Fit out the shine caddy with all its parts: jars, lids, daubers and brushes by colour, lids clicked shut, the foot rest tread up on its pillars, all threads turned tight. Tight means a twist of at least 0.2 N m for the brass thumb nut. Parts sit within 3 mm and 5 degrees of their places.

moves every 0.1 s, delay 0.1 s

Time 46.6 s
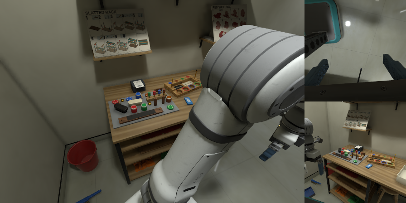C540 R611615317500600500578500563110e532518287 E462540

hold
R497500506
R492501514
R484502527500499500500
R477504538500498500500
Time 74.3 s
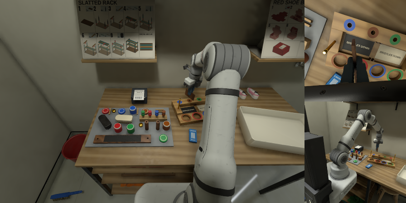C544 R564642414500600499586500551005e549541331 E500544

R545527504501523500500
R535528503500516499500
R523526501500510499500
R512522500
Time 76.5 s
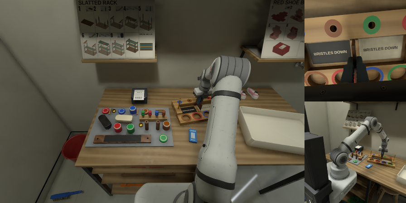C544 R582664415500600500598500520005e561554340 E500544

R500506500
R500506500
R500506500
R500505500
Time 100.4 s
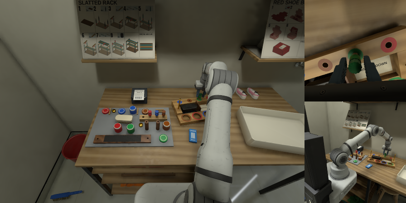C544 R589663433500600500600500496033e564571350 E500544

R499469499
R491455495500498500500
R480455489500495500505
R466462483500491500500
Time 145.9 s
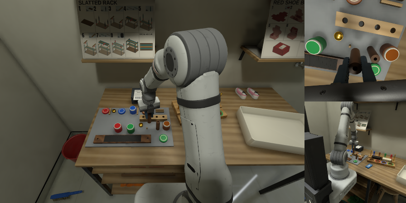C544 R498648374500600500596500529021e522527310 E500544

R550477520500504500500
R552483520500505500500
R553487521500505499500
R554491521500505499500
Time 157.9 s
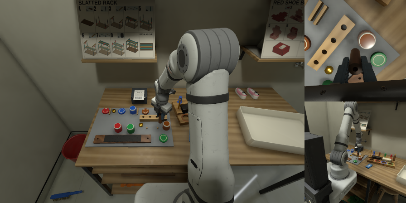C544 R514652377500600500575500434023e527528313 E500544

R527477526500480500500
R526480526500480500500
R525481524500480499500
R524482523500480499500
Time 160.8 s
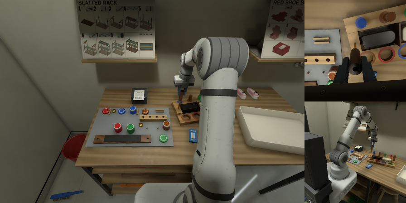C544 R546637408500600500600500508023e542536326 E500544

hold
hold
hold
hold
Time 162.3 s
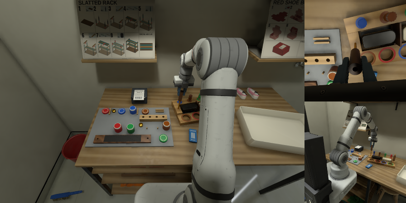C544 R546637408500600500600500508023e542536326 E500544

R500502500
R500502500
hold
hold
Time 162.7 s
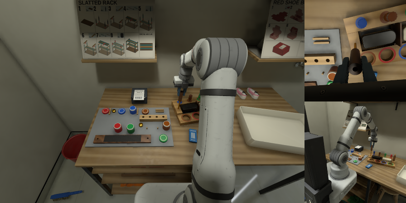C544 R546638408500600500600500508023e542536326 E500544

R500507500
R500514500
R500524500
R500528500
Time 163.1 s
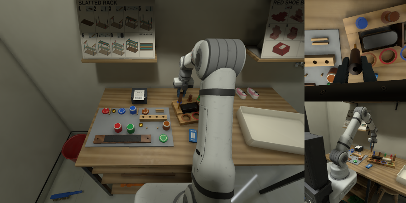C544 R546642408500600500600500508023e542537327 E500544

R500531500
R500528500
R500523500
R500518500
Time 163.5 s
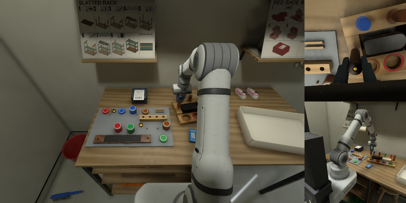C544 R546653408500600500600500508023e542541332 E500544

R500513500
R500509500
R500504500
hold
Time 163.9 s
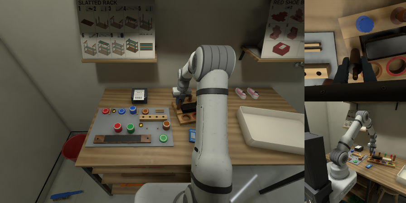C544 R546658408500600500600500508023e542543334 E500544

hold
R500501500500500500510
hold
hold
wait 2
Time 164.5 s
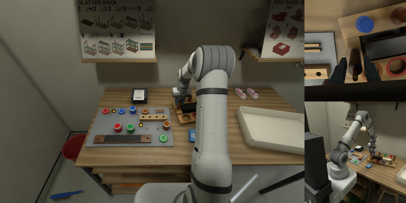C544 R546659408500600500600500508033e542544334 E500544

hold
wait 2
R500484500
R499468500
R491455500500499500500
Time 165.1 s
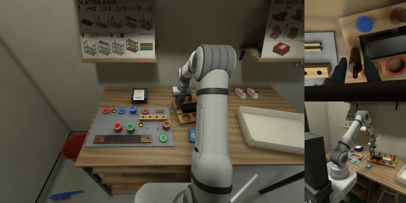C544 R546655408500600500600500508033e542543333 E500544

R480457499500497500533
R463474500500495500500
R450494500500493500500
R444509500499491500500
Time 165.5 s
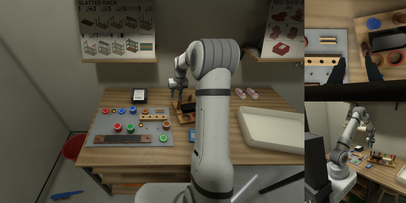C544 R535642408500600500599500513042e538537328 E500544

R443512501500489500500
R444513500500489500500
R444513500500488500500
R444513500500488501500
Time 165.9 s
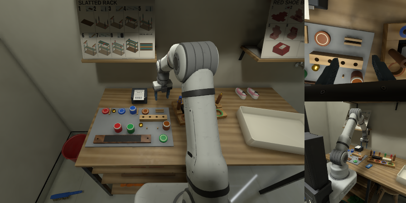C544 R513646408501600500596499527066e528539329 E500544

R444513500500488501500
R444512499500488501500
R443513500500487500500
R444513500500487500500
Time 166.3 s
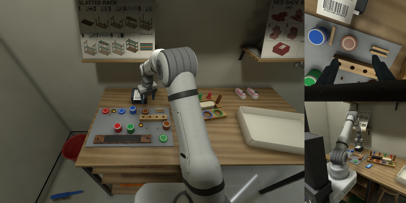C544 R490651408501600500590500543066e517544332 E500544

R444513500500488500500
R444513500500489501500
R444513500500489501500
R446513500500490500500
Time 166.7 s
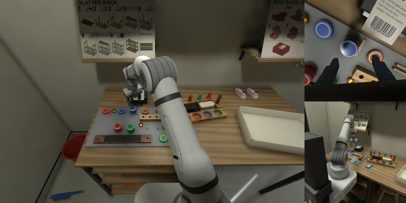C544 R467657408501600499582500558066e505552335 E500544

R450514500500492500500
R459516500500494501500
R469518500500496501500
R481516500
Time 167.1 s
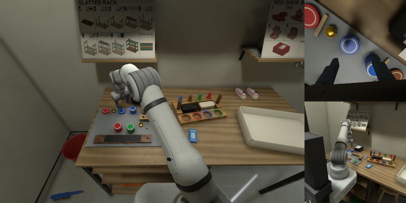C544 R449663408501600499575500566066e494563337 E500544

R491513500501499500500
R497507500
hold
R500500500
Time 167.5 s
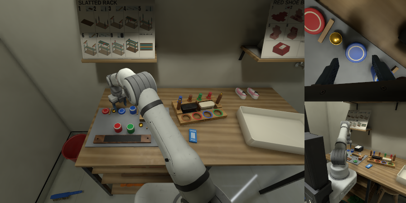C544 R445668408501600500574499567066e490568338 E500544

hold
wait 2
R500508501
R501516502
R501522502
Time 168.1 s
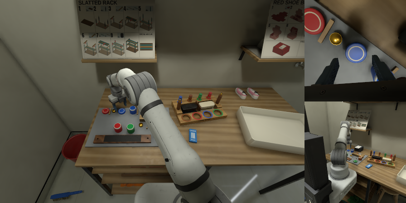C544 R445668408501600500574499567066e490568338 E500544

R500521501
R500516500
R500511500
hold
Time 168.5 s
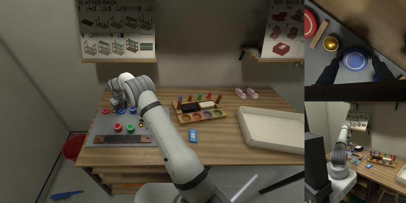C544 R445677409501600500574499567066e489573340 E500544

R500502499
hold
R500500500500500500474
hold
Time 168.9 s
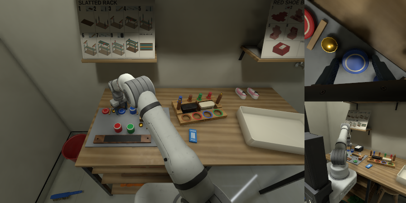C544 R445678408501600500574499567066e489574340 E500544

hold
hold
hold
hold
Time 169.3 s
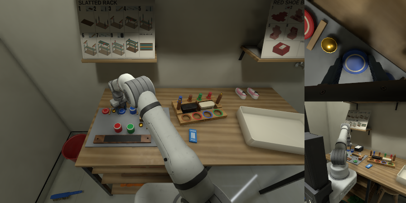C544 R445678409501600500574499567051e489574341 E500544

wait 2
R500492499
R502483500
R507471500500503500500
R514465500499506500500
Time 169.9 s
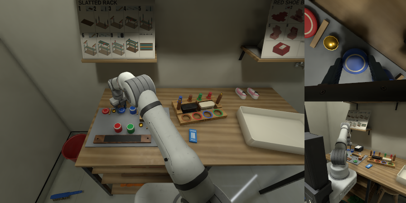C544 R446674409501600500574499567051e490572340 E500544

R520467501500511500500
R526475500500515500500
R527483501500518500500
R527488501499518500500
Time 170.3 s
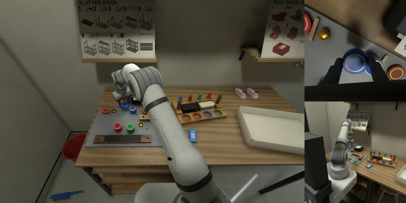C544 R454662409500600500584500554051e495563337 E500544

R527493501500516500500
R525497500500513500500
R517502500500508500500
R508506500500504500500
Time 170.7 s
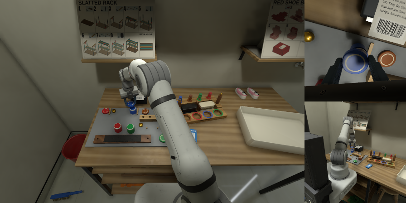C544 R464660409500600500594500535051e501557337 E500544

R502506500
hold
hold
hold
R501505497
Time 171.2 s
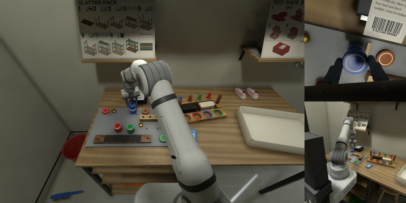C544 R465661409500600500594500533051e502557337 E500544

R501511495
R501514495
R501515497
R500513499
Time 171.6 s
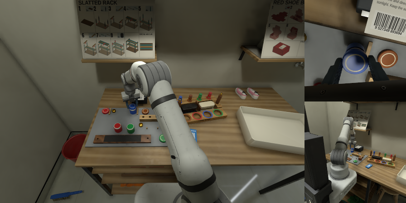C544 R466666408500600500594500533051e502558337 E500544

R500512500
R500510500
R500509500
R500511500
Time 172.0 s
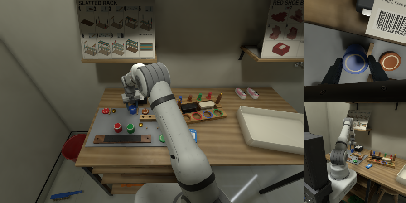C544 R466669408500600500594500533051e501560339 E500544

R500513500
hold
hold
R500504500
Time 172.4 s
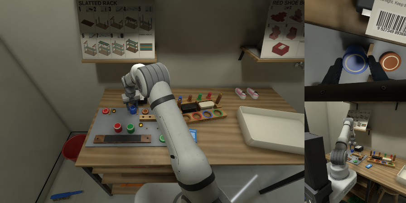C544 R465669409500600500594500533051e501560339 E500544

R502495499
R510480499
R521466497500501500500
R537466494500503500500
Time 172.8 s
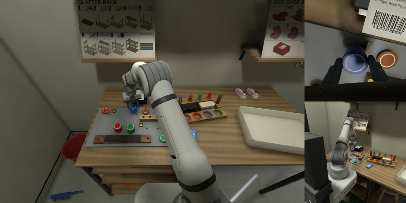C544 R468664407500600500594500533051e502557337 E500544

R548477492500504500500
R554487490500504500500
R556492488500505499500
R556496486500505499500
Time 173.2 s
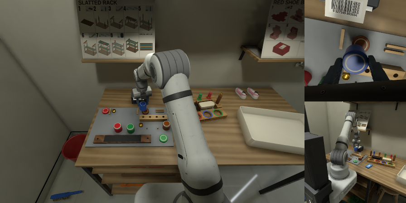C544 R487656404500600500596500528051e512546332 E500544

R556498485499505499500
R555499484499505500500
R555499484500506500500
R555498484500506500500
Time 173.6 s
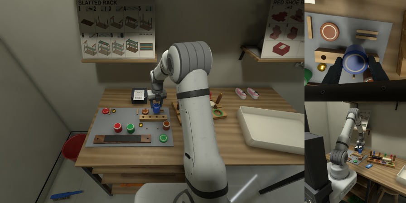C544 R510656398500600499598500521051e524539328 E500544

R556498484500506499500
R556499485500506499500
R556499485500507499500
R556498486500506500500
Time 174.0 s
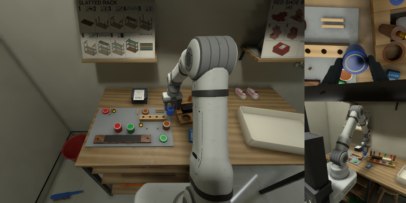C544 R532655392500600500599500512051e535534324 E500544

R556498486500506500500
R556499488500506500500
R556499490499506499500
R557499494499506499500
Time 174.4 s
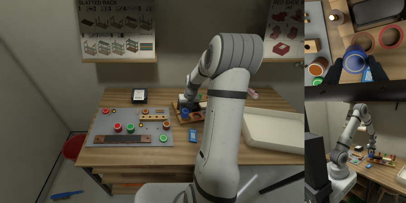C544 R555655387500600500600500504051e545532321 E500544

R557499498500506500500
R557499503500505500500
R556498508500505499500
R551500517500504499500
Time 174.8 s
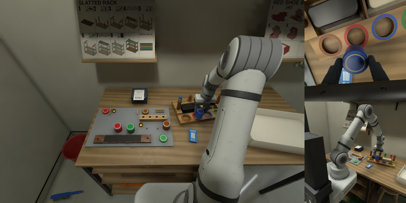C544 R578654387500600499600500496051e556534321 E500544

R544502524500504500500
R533507526500503500500
R522511523
R511513514
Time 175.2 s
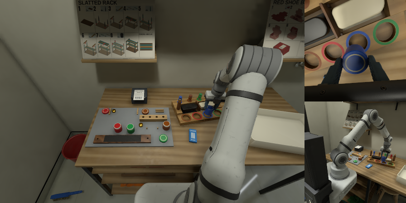C544 R594656396499600499600500491051e565541326 E500544

R504512506
R500507501
hold
hold
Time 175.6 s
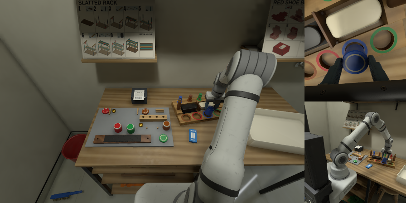C544 R596660399500600499600500491051e567546331 E500544

hold
R500506500500501500500
R499512500501501500500
R499516499
R500515499
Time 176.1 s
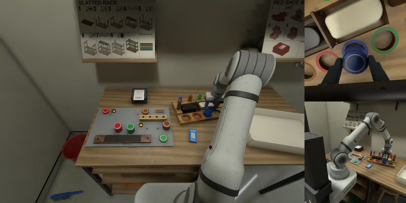C544 R596663399500600500600500490051e568547331 E500544

R500512500
R500508500
R500504500
hold
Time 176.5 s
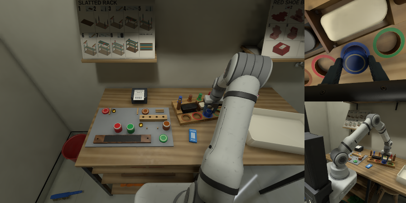C544 R596668399500600500600500490051e568549333 E500544

hold
R500500500500500500510
hold
hold
hold
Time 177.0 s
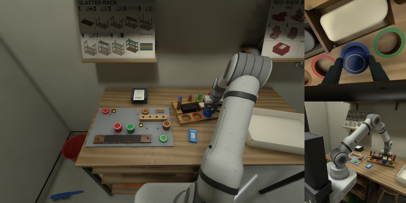C544 R596668399500600500600500490051e569549333 E500544

hold
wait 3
R500493500
R499486498
R492480489500499500500
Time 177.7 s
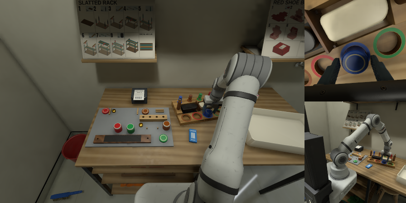C544 R596667399500600500600500490061e568549333 E500544

R482479478500499500505
R469485472500498500500
R458493472
R449500480499498500500
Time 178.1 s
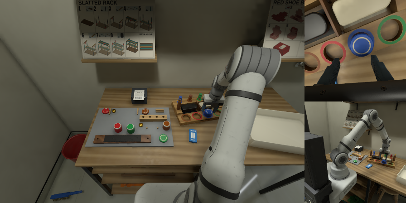C544 R589660392500600501600500492066e564540326 E500544

R445501490499497500500
R444501499499497500500
R444501505500497500500
R444501510500497500500
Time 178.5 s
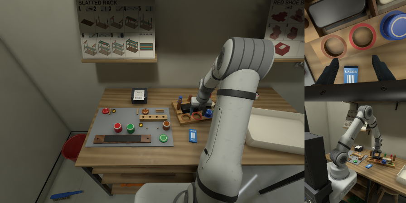C544 R568660387501600500600499495066e553535323 E500544

R444501513500497501500
R445501516500497501500
R446502517500497501500
R446501518500496500500
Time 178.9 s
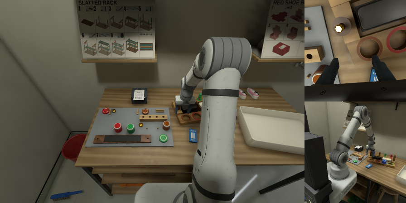C544 R546661391501600500600499499066e542536326 E500544

R447501519500496500500
R447501519500497500500
R447501519500497501500
R446501518500497501500
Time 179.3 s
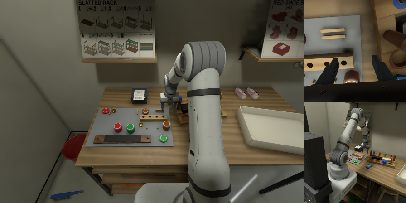C544 R524661399501600500600499504066e531540330 E500544

R446501517500497501500
R447502514
R450504512500498500500
R459507509
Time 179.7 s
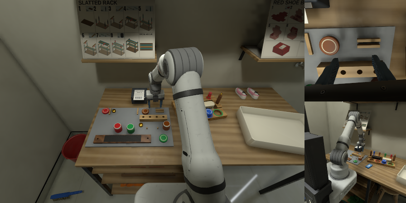C544 R502662405501600499600499508066e520546335 E500544

R468511506
R481513503
R490512501
hold
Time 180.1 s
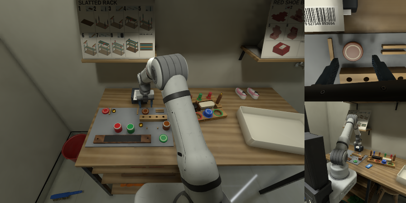C544 R488666408501600499600499509066e513552338 E500544

R500502500
hold
R500500500500499500500
hold
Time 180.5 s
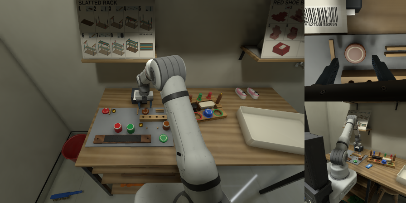C544 R488668408501600499600499509066e512553338 E500544

hold
R500508499
R500517499
R500522500
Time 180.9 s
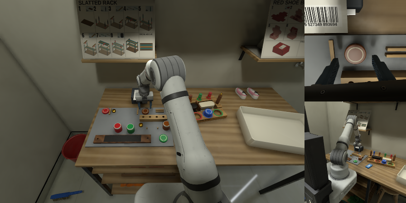C544 R488670408501600499600499510066e512554339 E500544

R500520501
R501516500
R501511500
R500505500
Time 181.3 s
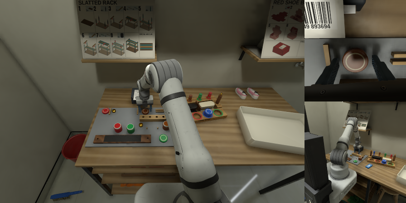C544 R488677408501600499600499510066e511558342 E500544

hold
hold
R500500499500500501474
hold
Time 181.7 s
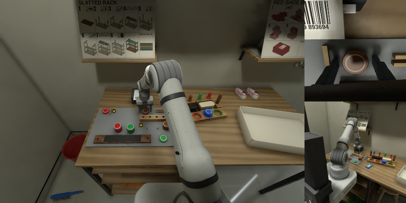C544 R488678408501600499600499510066e511559342 E500544

hold
hold
hold
hold
